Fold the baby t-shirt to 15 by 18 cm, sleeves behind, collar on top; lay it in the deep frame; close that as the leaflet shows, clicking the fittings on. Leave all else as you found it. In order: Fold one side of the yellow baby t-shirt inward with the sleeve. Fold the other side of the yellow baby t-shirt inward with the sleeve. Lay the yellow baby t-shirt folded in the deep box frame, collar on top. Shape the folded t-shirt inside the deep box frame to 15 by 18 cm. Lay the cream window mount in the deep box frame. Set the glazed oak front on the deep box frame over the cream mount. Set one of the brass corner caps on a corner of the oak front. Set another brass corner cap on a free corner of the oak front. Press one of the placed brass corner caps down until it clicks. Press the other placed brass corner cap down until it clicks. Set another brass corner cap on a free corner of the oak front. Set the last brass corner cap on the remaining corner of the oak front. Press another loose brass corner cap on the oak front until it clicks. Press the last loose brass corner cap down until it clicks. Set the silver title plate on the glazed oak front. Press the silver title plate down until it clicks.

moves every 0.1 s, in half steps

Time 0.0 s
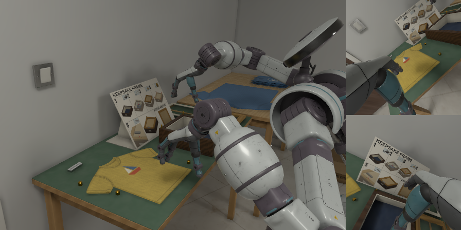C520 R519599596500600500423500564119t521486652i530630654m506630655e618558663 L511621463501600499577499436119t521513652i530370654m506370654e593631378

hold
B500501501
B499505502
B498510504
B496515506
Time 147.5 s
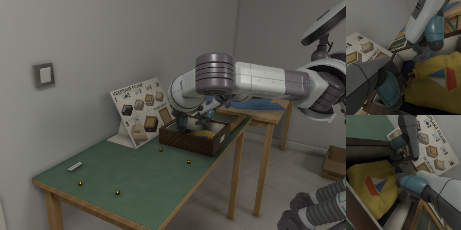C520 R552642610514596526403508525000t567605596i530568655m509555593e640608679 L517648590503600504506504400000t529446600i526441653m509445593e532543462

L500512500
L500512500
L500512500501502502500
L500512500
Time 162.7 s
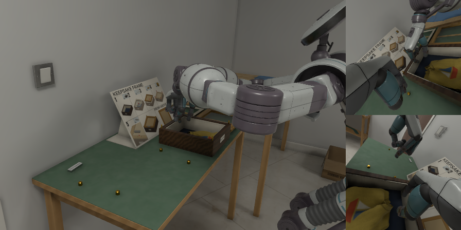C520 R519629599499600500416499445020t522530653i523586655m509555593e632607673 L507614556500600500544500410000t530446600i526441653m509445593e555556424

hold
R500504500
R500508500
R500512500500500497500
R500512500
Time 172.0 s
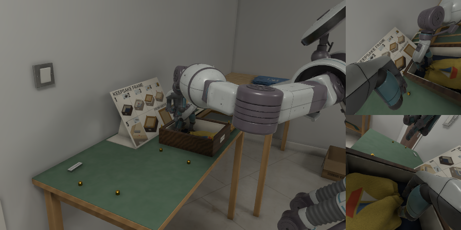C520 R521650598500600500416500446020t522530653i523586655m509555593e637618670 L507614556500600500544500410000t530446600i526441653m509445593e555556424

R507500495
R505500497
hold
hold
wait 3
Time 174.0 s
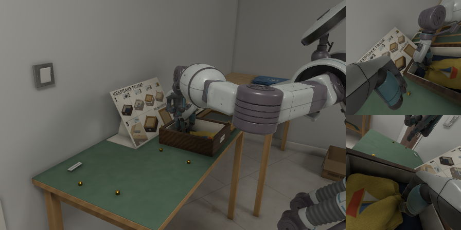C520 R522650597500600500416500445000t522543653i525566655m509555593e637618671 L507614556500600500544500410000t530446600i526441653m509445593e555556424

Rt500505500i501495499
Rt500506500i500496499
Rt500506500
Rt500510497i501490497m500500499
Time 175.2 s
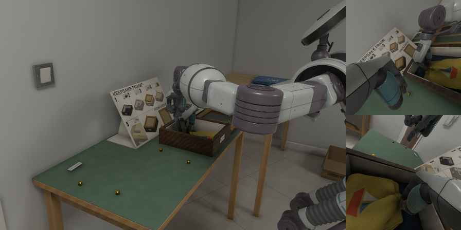C520 R522650597500600500416500445000t522545654i525564655m509555584e637618671 L507614556500600500544500410000t530446600i526441653m509445593e555556424

Rm500500496
Rm500500496
Rm500501497
hold
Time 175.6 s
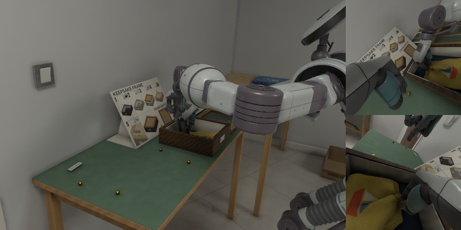C520 R522650597500600500416500445000t522545654i525564655m509555579e637618671 L507614556500600500544500410000t530446600i526441653m509445593e555556424

hold
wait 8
R501494502
R501488504
R501484504
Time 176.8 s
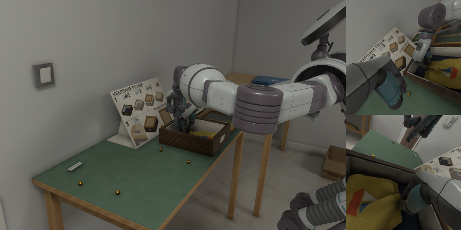C520 R522649597500600500416500445000t522545654i525564655m509556579e637617671 L507614556500600500544500410000t530446600i526441653m509445593e555556424

R501486504
R501488504
R502488506
R503488508
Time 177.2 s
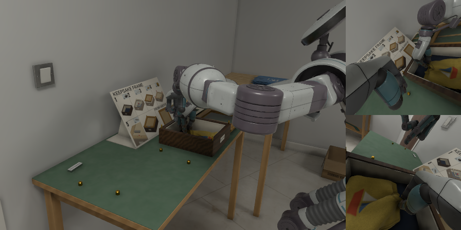C520 R522646598500600500416500445000t522545654i525564655m509556579e637616672 L507614556500600500544500410000t530446600i526441653m509445593e555556424

R503488508
R501490509
R501490509
R504490509
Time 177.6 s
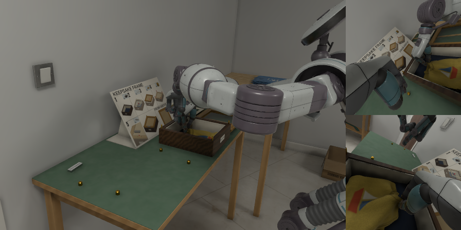C520 R522644600500600500416500446000t522545654i525564655m509556579e637615673 L507614556500600500544500410000t530446600i526441653m509445593e555556424

R504490509
R505490511
R505490511
R505492511
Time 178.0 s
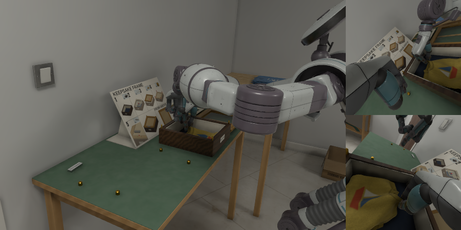C520 R523642602500600500416500446000t522545654i525564655m509556579e639614674 L507614556500600500544500410000t530446600i526441653m509445593e555556424

R505494511
R506496513
R506498513
R506500513
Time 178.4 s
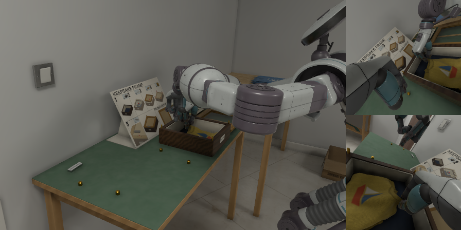C520 R525641605500600500416500445000t522545654i525564655m509556579e640614676 L507614556500600500544500410000t530446600i526441653m509445593e555556424

R506502513
R506500513
R506500513
R506500513
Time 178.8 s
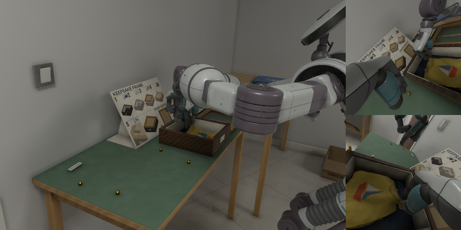C520 R526641607500600500416500445000t522545654i525564655m509556579e642614677 L507614556500600500544500410000t530446600i526441653m509445593e555556424

R506500513
R506500513
R506500513
R504500509
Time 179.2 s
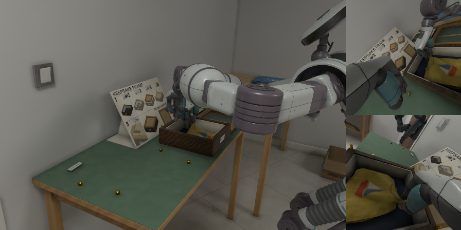C520 R527641610500600500416500446000t522545654i525564655m509556579e644614679 L507614556500600500544500410000t530446600i526441653m509445593e555556424

hold
hold
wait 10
R500502503503500500500
R501506504506500498500
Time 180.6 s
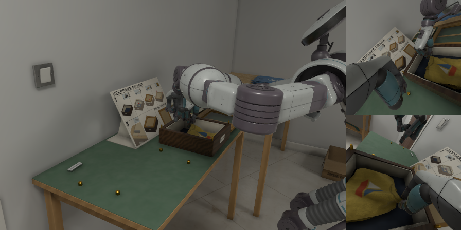C520 R527641610500600501416501446000t522545654i525564655m509556579e644614679 L507614556500600500544500410000t530446600i526441653m509445593e555556424

R501508504508500497500e492484503
R501508504507500495500
R499510506507500495500
R501510504508500497500
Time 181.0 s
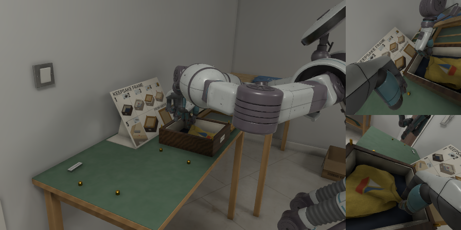C520 R528643612503600505416505446000t522545654i525564655m509556579e643611679 L507614556500600500544500410000t530446600i526441653m509445593e555556424

R500510503509500496500
R498510501509500496500
R498510501507502495500
R498510501506504498500
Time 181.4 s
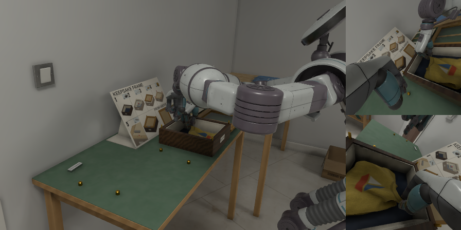C520 R527645612506599511416511446000t522545654i525565655m509556579e641610678 L507614556500600500544500410000t530446600i526441653m509445593e555556424

R500510500506504498500
R500512500508504497500
R499512498507504495500
R498512497506504498500
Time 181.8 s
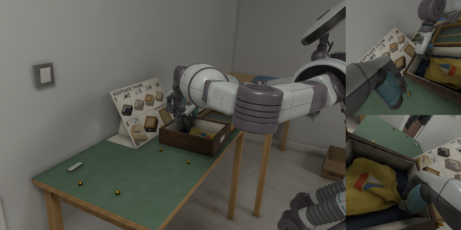C520 R527647613508599515415514449000t522545654i525565655m509556579e639609677 L507614556500600500544500410000t530446600i526441653m509445593e555556424

R498510497506504498500
R500510497506504498500
R499506498
R499504498
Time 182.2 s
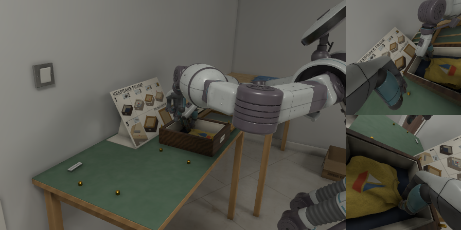C520 R527649612510598519414518452000t522545654i525565655m509556579e638609676 L507614556500600500544500410000t530446600i526441653m509445593e555556424

R500500500500502500500
R500500500
R500500500
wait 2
Rt505544478i509456474
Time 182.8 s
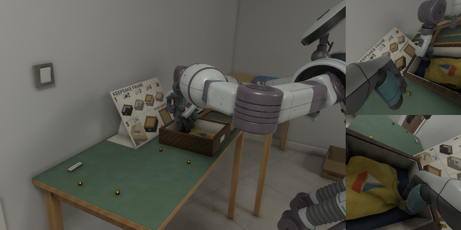C520 R527649612510598519413518453000t522545654i525565655m509556579e638609676 L507614556500600500544500410000t530446600i526441653m509445593e555556424

Rt503530487i506471485m500499504
Rt501508496i501497497m500500507
Rt500495500i499511500m500498511
Rt500493500i499512499m500499510
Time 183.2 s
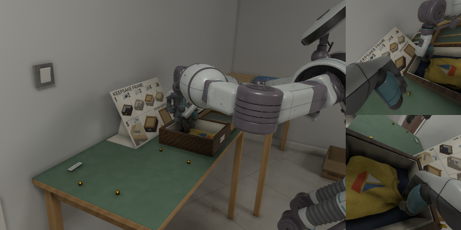C520 R527649612510598519413518453000t522545652i525570654m509554587e638609676 L507614556500600500544500410000t530446600i526441653m509445593e555556424

Rt499491501i498512500m500500507
Rt500495500i499505500
Rt500499500
Ri500498500
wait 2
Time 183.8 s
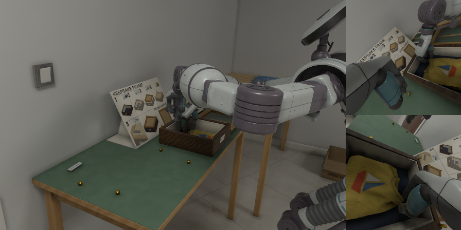C520 R527649612510598519413518453006t521539653i524577655m509555592e638609676 L507614556500600500544500410000t530446600i526441653m509445593e555556424

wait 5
R498486501
R497474502
R495464503
R497466502
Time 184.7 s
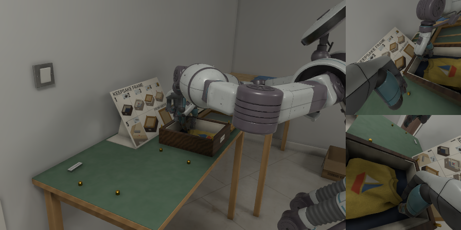C520 R527645612510598518413518453006t521539653i524577654m509555592e637608676 L507614556500600500544500410000t530446600i526441653m509445593e555556424

R497464502498504501500
R498466501497508502500
R498464501496510505500
R501464502496510505500
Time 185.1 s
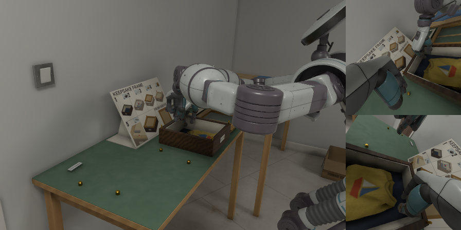C520 R526638613509598516411515457006t521539653i524577654m509555592e636605677 L507614556500600500544500410000t530446600i526441653m509445593e555556424

R501464502495512503500e503488508
R500466503495512503500e503486508
R500468503496514505500
R501472504496516505500
